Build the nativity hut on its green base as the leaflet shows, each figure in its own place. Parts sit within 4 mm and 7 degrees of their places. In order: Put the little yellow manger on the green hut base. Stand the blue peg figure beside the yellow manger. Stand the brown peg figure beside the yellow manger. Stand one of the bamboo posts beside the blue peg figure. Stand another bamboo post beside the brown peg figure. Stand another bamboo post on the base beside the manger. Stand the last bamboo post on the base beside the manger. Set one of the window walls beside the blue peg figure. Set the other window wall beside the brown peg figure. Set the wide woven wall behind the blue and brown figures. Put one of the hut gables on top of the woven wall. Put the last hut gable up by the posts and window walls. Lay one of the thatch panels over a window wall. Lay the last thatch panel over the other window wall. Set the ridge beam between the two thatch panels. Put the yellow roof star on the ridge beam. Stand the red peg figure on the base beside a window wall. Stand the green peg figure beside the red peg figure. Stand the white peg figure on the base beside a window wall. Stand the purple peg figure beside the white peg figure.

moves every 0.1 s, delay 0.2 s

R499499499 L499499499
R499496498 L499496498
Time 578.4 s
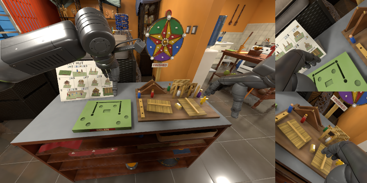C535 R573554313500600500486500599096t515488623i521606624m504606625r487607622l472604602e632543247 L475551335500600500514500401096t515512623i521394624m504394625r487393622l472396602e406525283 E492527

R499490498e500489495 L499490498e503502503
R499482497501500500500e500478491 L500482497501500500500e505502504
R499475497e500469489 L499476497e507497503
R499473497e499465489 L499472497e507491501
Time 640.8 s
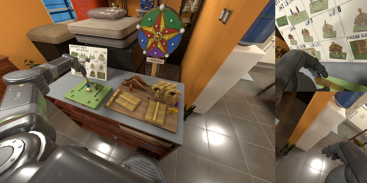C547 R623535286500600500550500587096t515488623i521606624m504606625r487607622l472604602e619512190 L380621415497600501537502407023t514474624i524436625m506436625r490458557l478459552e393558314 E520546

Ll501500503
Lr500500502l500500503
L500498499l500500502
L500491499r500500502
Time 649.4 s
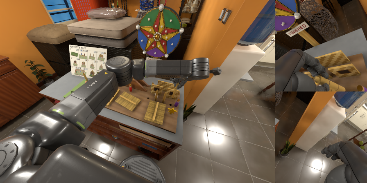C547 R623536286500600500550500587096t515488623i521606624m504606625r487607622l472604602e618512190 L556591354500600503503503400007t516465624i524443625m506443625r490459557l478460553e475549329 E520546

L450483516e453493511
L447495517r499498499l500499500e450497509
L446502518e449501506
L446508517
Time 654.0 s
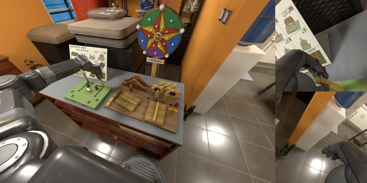C547 R623535286500600500550500587096t515488623i521606624m504606625r487607622l472604602e619512190 L419616399499600502503502400007t515465624i524444625m507443625r489457556l478458551e384557305 E520546

L501502500
L501502500
L501503500
L500504499
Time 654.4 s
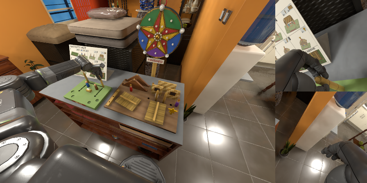C547 R623535286500600500550500587096t515488623i521606624m504606625r487607622l472604602e619512190 L419618399499600502503502400007t515465624i524444625m507443625r489457556l478458551e384558305 E520546

L500504499
L500504500
L501504500
L501504500t501485495i498507498
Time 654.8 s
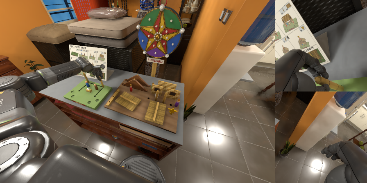C547 R623535286500600500550500587096t515488623i521606624m504606625r487607622l472604602e619512190 L419619399499600502503502400007t515465624i524444625m507443625r489457556l478458551e384558305 E520546

L501503500
hold
L500500500
hold
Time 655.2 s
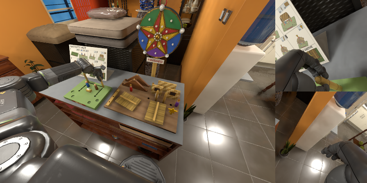C547 R623535286500600500550500587096t515488623i521606624m504606625r487607622l472604602e619512190 L420621399499600502503502400007t515465624i524444625m506443625r489457556l478458551e384559305 E520546

hold
Lt500492498i499504499m500504498
Lt500499500i500501500m500501500
Lt500501500i500499500m500499500
Lt500501500i500498500m500498500
Lt500502500i500497500m500498500
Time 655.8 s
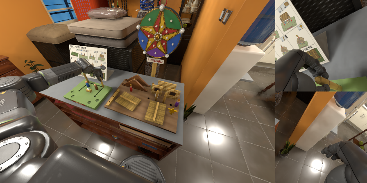C547 R623535286500600500550500587096t515488623i521606624m504606625r487607622l472604602e619512190 L419621399499600502503502400009t515467625i524443626m507442625r489457556l478458551e384559305 E520546

Lt500502500i500497500m500497500
Lt500508500i500491500m500491500r500502503l501502502
Lt500508500i500490500m500490500r500501503l500501503
Lr500502506l501502505
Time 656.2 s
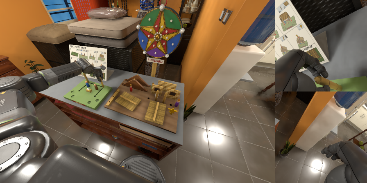C547 R623535286500600500550500587096t515488623i521606624m504606625r487607622l472604602e619512190 L419621399499600502503502400015t515469625i524439626m507439625r489457556l478458551e384559305 E520546

hold
hold
Lr500500502l500500502
Lr500500502
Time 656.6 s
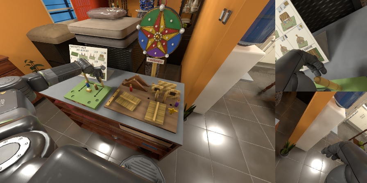C547 R623535286500600500550500587096t515488623i521606624m504606625r487607622l472604602e619512190 L419621399499600502503502400031t515476625i524430626m507430625r490459562l478461556e384559305 E520546

Lr500500502l500500502
L501495500r500500502
L501488499l501500501
L507477497l501500501
L517467494r500501501
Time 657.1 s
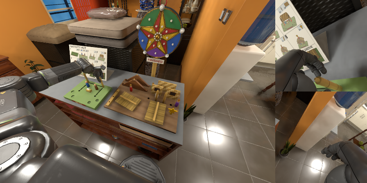C547 R623535286500600500550500587096t515488623i521606624m504606625r487607622l472604602e619512190 L420619399499600502503502400032t515477625i524430626m507430625r490459565l478461559e384558305 E520546

L530466491
L542477487
L551489484e512497514
L554495483
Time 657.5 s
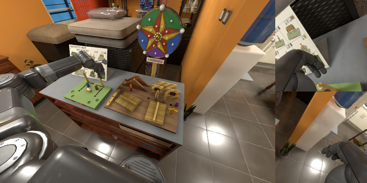C547 R623535286500600500550500587096t515488623i521606624m504606625r487607622l472604602e619512190 L430608396499600502503502400032t515477625i524430626m507430625r490460566l479461560e385556307 E520546

L554498483
L554499483
L553499483500500499500
L553498483
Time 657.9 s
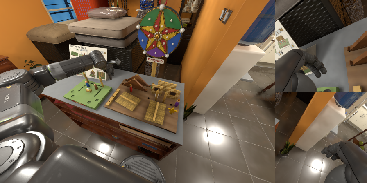C547 R623535286500600500550500587096t515488623i521606624m504606625r487607622l472604602e619512190 L452606389499600502503502400032t515477625i524430626m507430625r490460566l479461560e392556313 E520546

L553498483e530500522
L554498483
L554497483
L553499483
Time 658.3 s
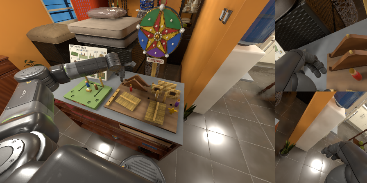C547 R623535286500600500550500587096t515488623i521606624m504606625r487607622l472604602e619512190 L474606382499600503503503400032t515477625i524430626m507430625r490460566l479461560e403557322 E520546

L552498483
L552498483e543500517
L553498483e545499515
L553498483e546501512
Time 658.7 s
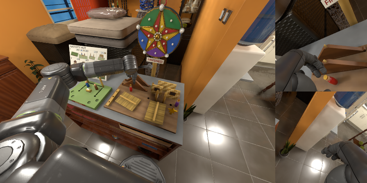C547 R623535286500600500550500587096t515488623i521606624m504606625r487607622l472604602e619512190 L496605375499600502503502400032t515477625i524430626m507430625r490460566l479461560e420559330 E520546

L553498482501500499500e548502509
L552498483e548501506
L550500484e548502503
L546504485e546504500
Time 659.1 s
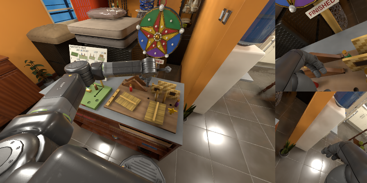C547 R623536286500600500550500587096t515488623i521606624m504606625r487607622l472604602e618512190 L518605368500600503503503400032t515477625i524430626m507430625r490460566l479461560e439559334 E520546

L535510487e536506498
L517515493e518507498
L503513498
L498507500
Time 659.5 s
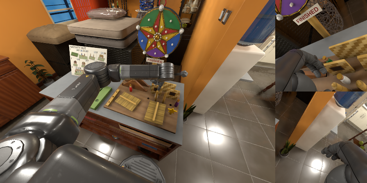C547 R623536286500600500550500587096t515488623i521606624m504606625r487607622l472604602e618512190 L532609363500600503504503400032t515477625i524430626m507430625r490460566l479461560e453562334 E520546

hold
hold
hold
hold
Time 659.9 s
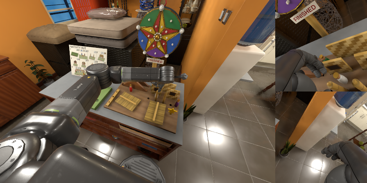C547 R623536286500600500550500587096t515488623i521606624m504606625r487607622l472604602e618512190 L533611363500600503503503400032t515477625i524430626m507430625r490460566l479461560e454563333 E520546

hold
L497499500
hold
hold
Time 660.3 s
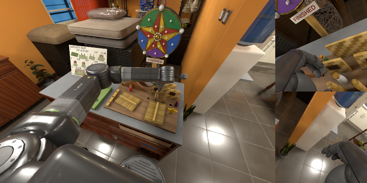C547 R623536286500600500550500587096t515488623i521606624m504606625r487607622l472604602e618512190 L532611363500600503503503400032t515477625i524430626m507430625r490460566l479461560e453562333 E520546

hold
L499505499
L499511499
L499518499
L500522500
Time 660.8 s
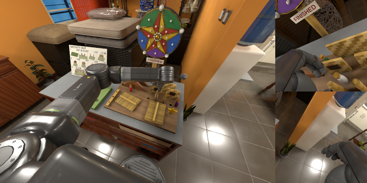C547 R623536286500600500550500587096t515488623i521606624m504606625r487607622l472604602e618512190 L532613363500600503503503400032t515477625i524430626m507430625r490460566l479461560e453564333 E520546

L499521500
L499515500
L499508499
hold
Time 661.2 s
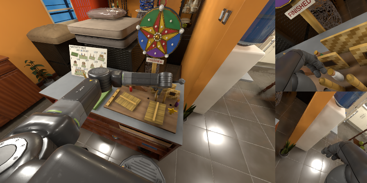C547 R623536286500600500550500587096t515488623i521606624m504606625r487607622l472604602e618512190 L532621363500600503503503400032t515477625i524430626m507430625r490460566l479461560e454568332 E520546

hold
L498499500
hold
hold
